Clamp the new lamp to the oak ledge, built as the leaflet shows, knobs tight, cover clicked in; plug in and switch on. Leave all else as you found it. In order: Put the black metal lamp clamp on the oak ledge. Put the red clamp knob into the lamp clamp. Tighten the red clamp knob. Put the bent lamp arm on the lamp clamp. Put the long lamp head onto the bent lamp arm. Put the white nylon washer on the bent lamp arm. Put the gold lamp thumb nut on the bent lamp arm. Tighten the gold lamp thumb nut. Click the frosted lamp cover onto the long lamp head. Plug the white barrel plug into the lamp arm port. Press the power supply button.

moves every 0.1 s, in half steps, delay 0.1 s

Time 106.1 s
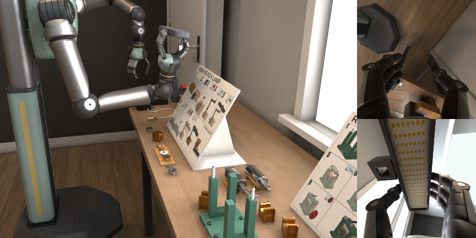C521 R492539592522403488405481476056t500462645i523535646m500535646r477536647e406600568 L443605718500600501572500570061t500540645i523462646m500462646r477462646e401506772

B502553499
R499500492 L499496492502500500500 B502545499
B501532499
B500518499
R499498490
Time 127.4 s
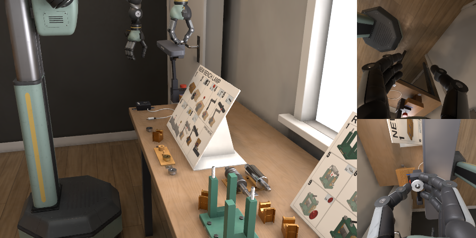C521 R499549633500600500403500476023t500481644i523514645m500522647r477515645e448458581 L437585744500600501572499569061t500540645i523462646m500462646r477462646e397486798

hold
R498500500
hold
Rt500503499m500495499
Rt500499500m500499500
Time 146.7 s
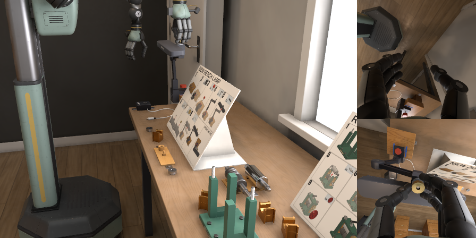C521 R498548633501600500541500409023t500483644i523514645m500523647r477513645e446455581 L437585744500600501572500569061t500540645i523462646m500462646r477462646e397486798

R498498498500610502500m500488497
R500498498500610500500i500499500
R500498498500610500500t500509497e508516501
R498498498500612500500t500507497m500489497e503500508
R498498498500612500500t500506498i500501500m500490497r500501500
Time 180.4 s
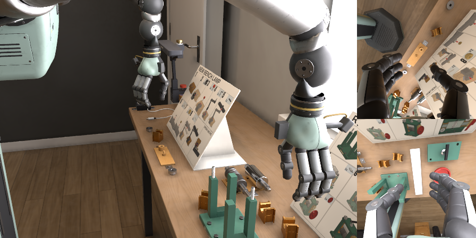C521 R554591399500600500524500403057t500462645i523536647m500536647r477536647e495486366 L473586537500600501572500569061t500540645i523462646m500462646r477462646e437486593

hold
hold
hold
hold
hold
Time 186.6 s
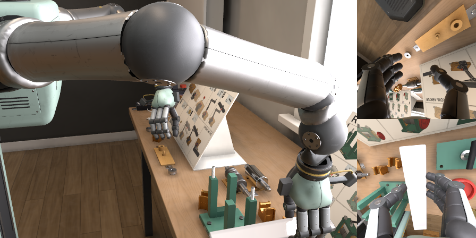C521 R556611397500596527519526405040t500471645i523528647m500528647r477528647e489514354 L488609515513592462549528583061t500540645i523462646m500462646r477462646e432522596

R508456489539506497500 L526476455468480496500
R507456491541506498500 L526476457470480496500
R508458489541506496500 L524476459470480496500
R507460491539504495500 L524474459468480496500
R507458493539502493500 L526472461468480496500
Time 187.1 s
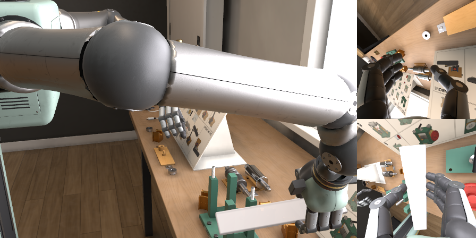C521 R559599395506580560515559420040t500471645i523528647m500528647r477528647e480519343 L496603503525577442535549580061t500540645i523462646m500462646r477462646e428528598

R508456497539502493500 L526472461470480496500
R508458499540500491500 L526472461468480496500e498518500
R508460501540500489500 L526470461468482498500e500524498
R507462505540498489500 L525470463468482498500e503526496
R505462509540498487500 L525468465468480498500e505530493
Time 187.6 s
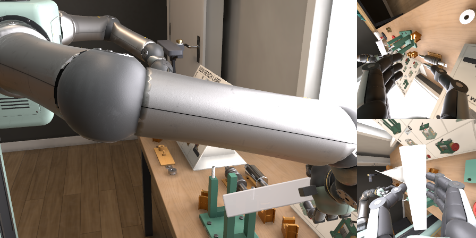C521 R562588395511552585519582447040t500471645i523528647m500528647r477528647e475526338 L503594491538557428522570568061t500540645i523462646m500462646r477462646e427534598

R502460512538496485500 L523466467468480498500
R498460514539496483500 L521466467468482498500
R496460516539496481500 L521464467468482498500
R492462517537498481500 L520462468468480500500
R487464518537498479500 L514460470466480499500
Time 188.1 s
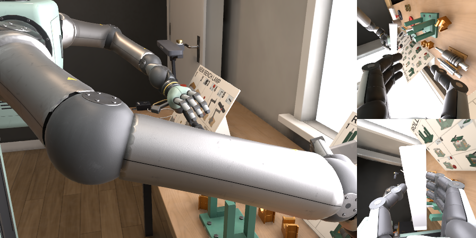C521 R563577398512517598534592480040t500471645i523528647m500528647r477528647e471537336 L511585481552534422512588547061t500540645i523462646m500462646r477462646e428542597

R483468522539500477500 L510456471466480499500
R479476523537502477500 L500452474468482500500
R475482523538502477500 L491448477470482500500e506528489
R469486522539504477500 L480446481471482502500e503522490
R465488521539508477500 L470444484473482502500
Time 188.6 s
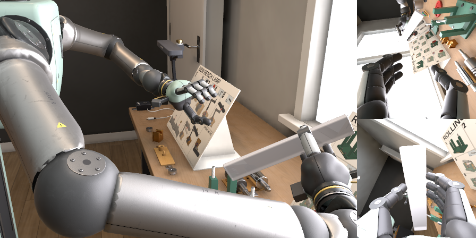C521 R559569403512481597553584510040t500471645i523528647m500528647r477528647e465556337 L513572473566511425505598519061t500540645i523462646m500462646r477462646e429551594

R459490517537510479500 L463442489475484503500
R453490516537510481500 L461448493479486503500
R450490513539510481500 L474468498
R446488509539512481500 L490488501
R445488507539512481500 L498498502498500500500
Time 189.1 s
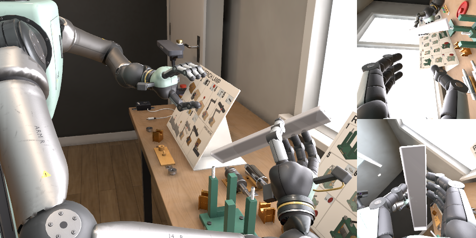C521 R548565407513446583570564531040t500471645i523528647m500528647r477528647e454577344 L505558471575501433500600501061t500540645i523462646m500462646r477462646e428556592

R441488504539514483500
R435488501539514483500 L496500501500500500500
R432486499539514483500 L496498501
R430486496538516485500
R430488494538518485500
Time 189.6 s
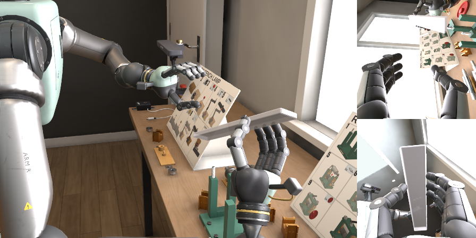C521 R532562406511419558584539539040t500471645i523528647m500528647r477528647e439596357 L505558471575500433500600500061t500540645i523462646m500462646r477462646e428557592

R428488492538518485500
R426488492538518485500
R426486492536518487500 L498498500
R424486494538518487500
R424486494538518485500
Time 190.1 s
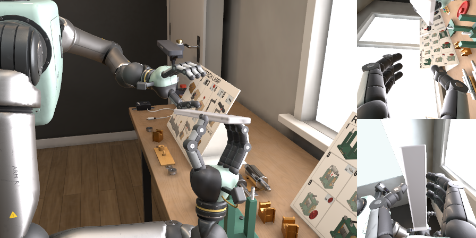C521 R512558403507403524594515532040t500471645i523528647m500528647r477528647e422609377 L505558471575500433500600500061t500540645i523462646m500462646r477462646e428556592

R428486492534518487500
R454490496521512491500
hold
hold
hold
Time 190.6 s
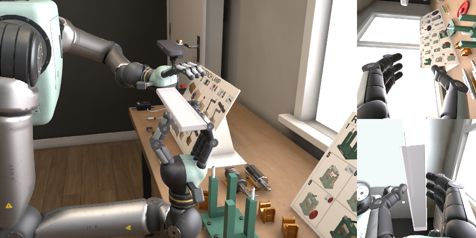C521 R498555401500400501598500521040t500471645i523528647m500528647r477528647e413613396 L505558471575500433500600500061t500540645i523462646m500462646r477462646e428556592

hold
hold
Rt500516496i500489497 L498498498
L499500496
hold
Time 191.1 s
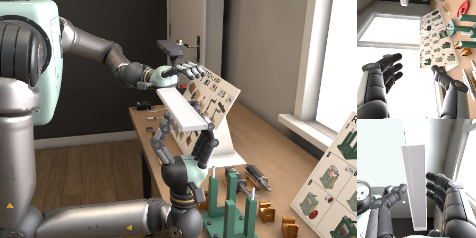C521 R498556401500400501598500522040t500470645i523528647m500528647r477528647e413613397 L505558471575500433500600500061t500540645i523462646m500462646r477462646e428557592

hold
hold
B500501500
B500504500
B500510500
B500516500
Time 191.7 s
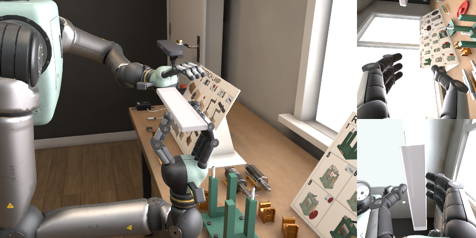C521 R498556402500400500598500522040t500470645i523527647m500528647r477528647e413613397 L505558471575500433500600500061t500540645i523462646m500462646r477462646e428557593

B499522500
B499527500
R496498501502500500500 B500532500
B500537500
L498498502 B499542500
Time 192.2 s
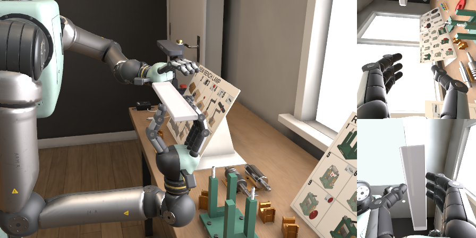C521 R495556416500400500598500522040t500470645i523527647m500528647r477528647e410613410 L501558485575500433500600500061t500540645i523462646m500462646r477462646e425557605

B499546500
B499550500
B499554500
R498498502 B499558500
B499561500
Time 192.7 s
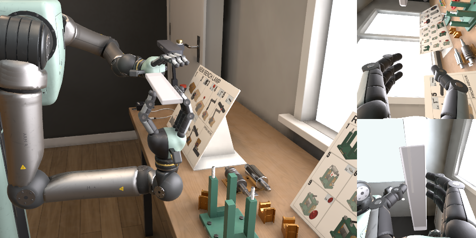C521 R488556442500400500598500522040t500470645i523527647m500528647r477528647e403613435 L495558511575500433500600500061t500540645i523462646m500462646r477462646e419557630

B499564500
B499566500
B499569500
B498571501
B498571501
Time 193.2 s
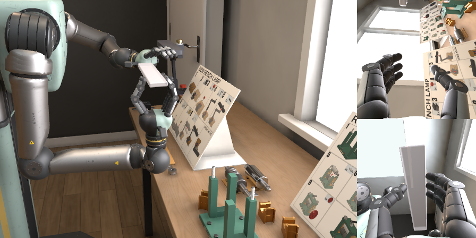C521 R479556478500400500598500522040t500470645i523527647m500528647r477528647e394613470 L486558547575500433500600500061t500540645i523462646m500462646r477462646e410557665

B499573500
B499574500
B499574500
B499572500
B499573500
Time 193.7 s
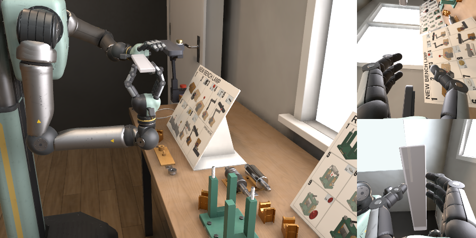C521 R469556517500400500598500522040t500470645i523527647m500528647r477528647e384613509 L476558587575500434500600500061t500540645i523462646m500462646r477462646e400557704

B498572500
B499570500
B499568500
B499565500
B499562500
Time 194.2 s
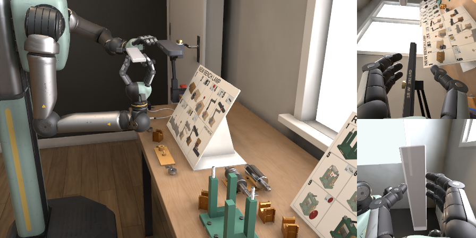C521 R459556555500400500598500522040t500470645i523527647m500528647r477528647e375613547 L466558624575500434500600500061t500540645i523462646m500462646r477462646e390557742

B499560500
B499558500
B499553500
B499548500
R499500496500500500500 B499544500
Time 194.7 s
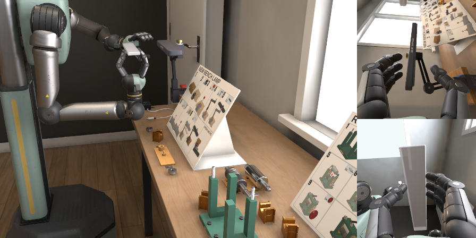C521 R451555586500400500598500522040t500470645i523527647m500528647r477528647e367613578 L458558655575500434500600500061t500540645i523462646m500462646r477462646e382557773

R499500494 B499540500
B499535500
B499530500
B500525500
B500520500
